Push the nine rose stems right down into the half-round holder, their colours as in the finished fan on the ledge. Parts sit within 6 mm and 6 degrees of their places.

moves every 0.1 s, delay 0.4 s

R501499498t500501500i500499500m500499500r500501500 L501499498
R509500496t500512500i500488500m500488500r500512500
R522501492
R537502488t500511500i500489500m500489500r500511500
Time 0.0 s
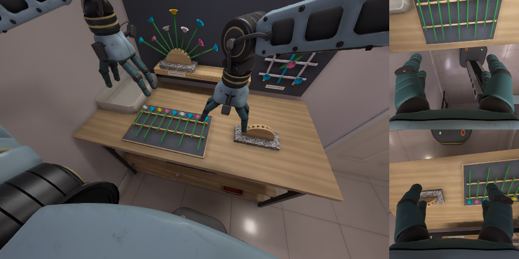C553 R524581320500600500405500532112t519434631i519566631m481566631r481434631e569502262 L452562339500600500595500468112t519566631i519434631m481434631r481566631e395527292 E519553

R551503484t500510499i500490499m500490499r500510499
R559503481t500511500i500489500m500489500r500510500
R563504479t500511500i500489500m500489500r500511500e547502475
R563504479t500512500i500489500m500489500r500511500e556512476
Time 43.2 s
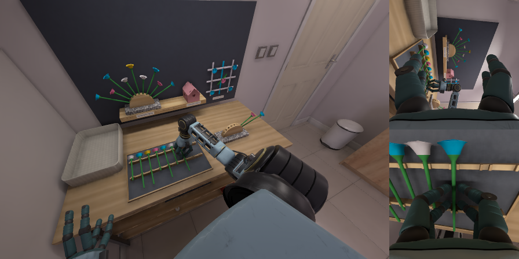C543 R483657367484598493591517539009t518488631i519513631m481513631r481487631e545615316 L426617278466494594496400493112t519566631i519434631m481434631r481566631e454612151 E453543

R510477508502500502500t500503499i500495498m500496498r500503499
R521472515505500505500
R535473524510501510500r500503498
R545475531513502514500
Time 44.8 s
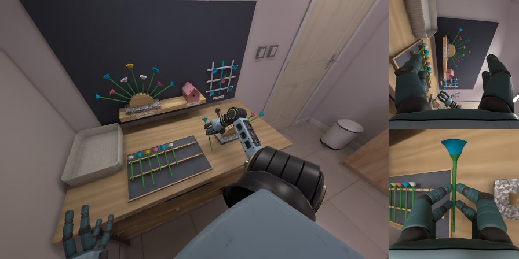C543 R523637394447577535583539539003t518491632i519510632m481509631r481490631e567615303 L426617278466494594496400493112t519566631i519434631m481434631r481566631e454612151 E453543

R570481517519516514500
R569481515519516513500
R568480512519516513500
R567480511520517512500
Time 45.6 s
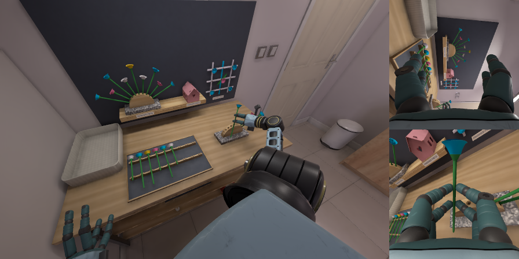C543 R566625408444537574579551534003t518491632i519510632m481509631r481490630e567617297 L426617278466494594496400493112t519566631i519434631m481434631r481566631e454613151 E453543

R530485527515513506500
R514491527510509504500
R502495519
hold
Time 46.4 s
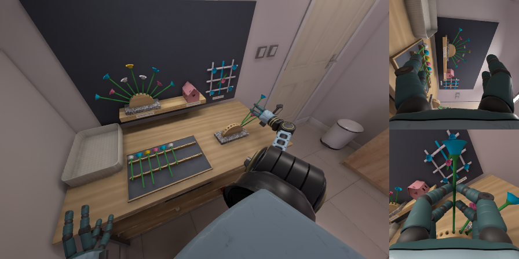C543 R592615419464503593580553529002t518491632i519510632m481509631r481490630e564614307 L425617278466494594496400493112t519566631i519434631m481434631r481566631e454612150 E453543

hold
hold
hold
R498499499
hold
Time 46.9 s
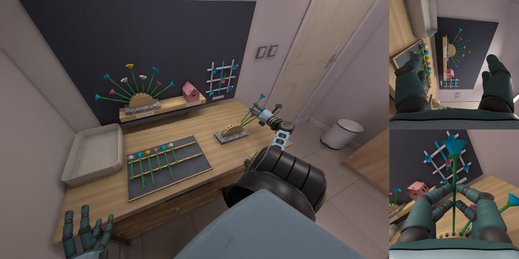C543 R591615420465503594580553529002t518491632i519510632m481509631r481490630e564614308 L425617278466494594496400493112t519566631i519434631m481434631r481566631e454612151 E453543

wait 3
R496504498501500499500
R493509497502501499500
R490514496
R489517495
R489519495500500500500
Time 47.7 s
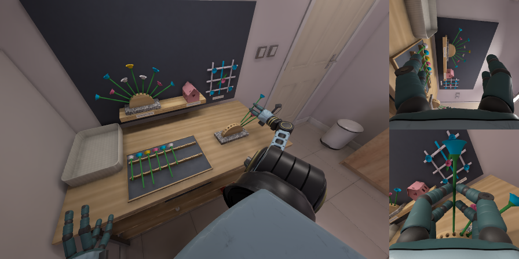C543 R591615420465503594580553529002t518491632i519510632m481509631r481490630e564614308 L425617278466494594496400493112t519566631i519434631m481434631r481566631e454612151 E453543

R488522494499500501500
R489522495499500503500
R491520495499500503500
R494514496499500503500
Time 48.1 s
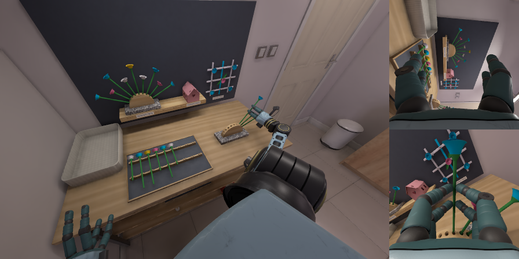C543 R589618419465502594581552529002t518491632i519510632m481509631r481490630e561616307 L426617278466494594496400493112t519566631i519434631m481434631r481566631e454612151 E453543

hold
hold
hold
hold
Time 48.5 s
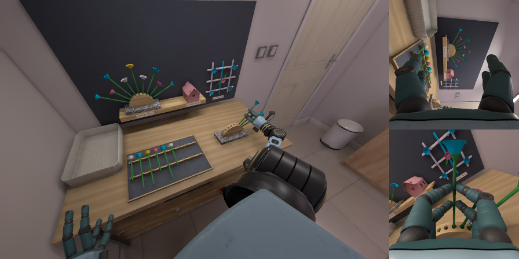C543 R585625418466502594580553528002t518491632i519510632m481509631r481490630e558617306 L426617278466494594496400493112t519566631i519434631m481434631r481566631e454612151 E453543

hold
R499499499t500501499i500498499m500499499r500501500
R500498500t499500500i500501500m500501500r500499500
Rt500498500i500502500m500502500r500498500
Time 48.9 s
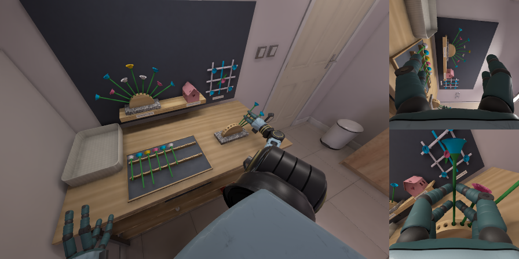C543 R585627418466502594579555528002t518491632i519510631m481509631r481490630e558618306 L426617278466494594496400493112t519566631i519434631m481434631r481566631e454613151 E453543

Rt500496500i500504500m500504500r500496500
Rt501488500i500510500m500510500r500490500
R500499498t500486500i500512500m500512500r500488501
R501498493t500490500
R499498487500499499500
R489497480496495498500
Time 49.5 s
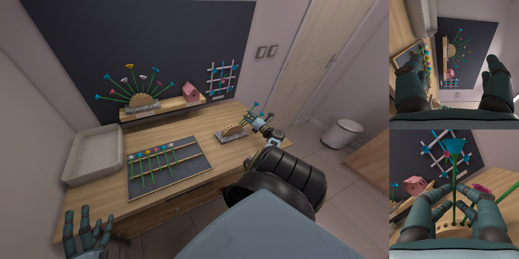C543 R585627418465502594579555528006t518489631i519512632m481511631r481489631e558617306 L426617278466494594496400493112t519566631i519434631m481434631r481566631e454613151 E453543

R476496475491490496500r500499500
R461495477487486494500
R449496480485483492500
R441497485484482491500
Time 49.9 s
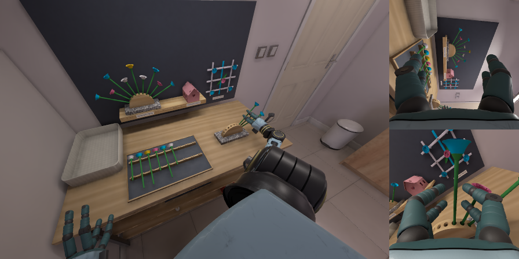C543 R585627417465502594579555528030t518477632i519523632m481522631r481478631e558618304 L426617278466494594496400493112t519566631i519434631m481434631r481566631e454613151 E453543

R436499488483481490500
R433500489483482489500
R432500489483482488500
R430501487483483487500
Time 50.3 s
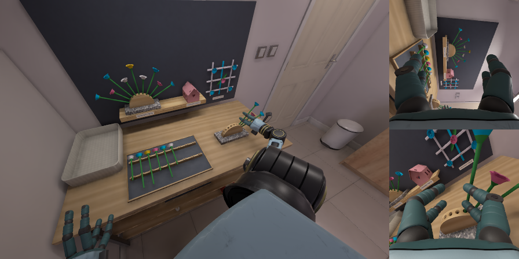C543 R576626410456514588578554531031t518476632i519524632m481523631r481477631e559620297 L426617278466494594496400493112t519566631i519434631m481434631r481566631e454613151 E453543

R430502485483483487500
R429503483482484486500
R429505481482484485500
R428506479482485484500
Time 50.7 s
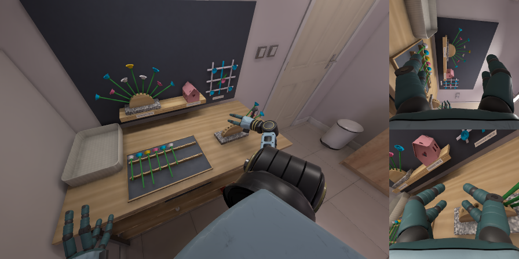C543 R556626407443534575578551536031t518476632i519524632m481523631r481477631e561620295 L426617278466494594496400493112t519566631i519434631m481434631r481566631e454613151 E453543

R429507477483486483500
R430508474483488483500
R431509472483489482500
R434510470483491483500
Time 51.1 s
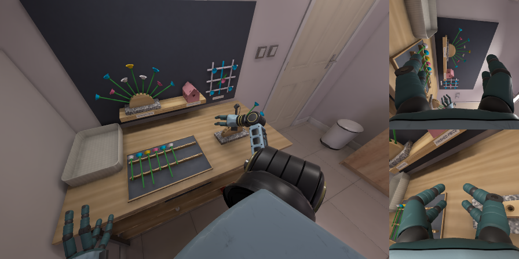C543 R535628402438555557579547540031t518476632i519524632m481523631r481477631e563619297 L426617278466494594496400493112t519566631i519434631m481434631r481566631e454613151 E453543

R437511469484492483500
R441512468484493483500
R443513466484494483500
R444515464484495483500
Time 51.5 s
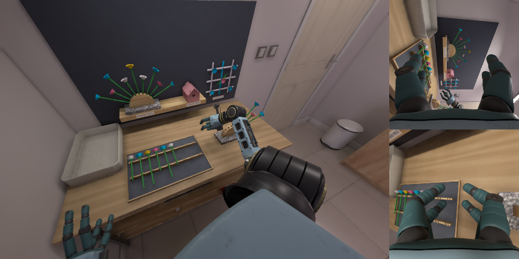C543 R514631394443574537581540543031t518476632i519524632m481523631r481477631e562617304 L426617278466494594496400493112t519566631i519434631m481434631r481566631e454613151 E453543

R445518462483496483500
R446523460483497483500
R449526460483498483500e455495515
R461525467486499485500
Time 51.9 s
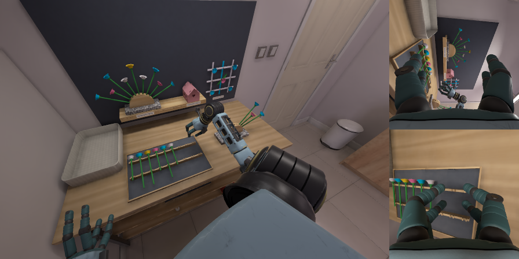C543 R495635385456588520584533543031t518476632i519524632m481523631r481477631e556615312 L426617278466494594496400493112t519566631i519434631m481434631r481566631e454613151 E453543

R474521476489500489500
R486513486
R494507493
hold
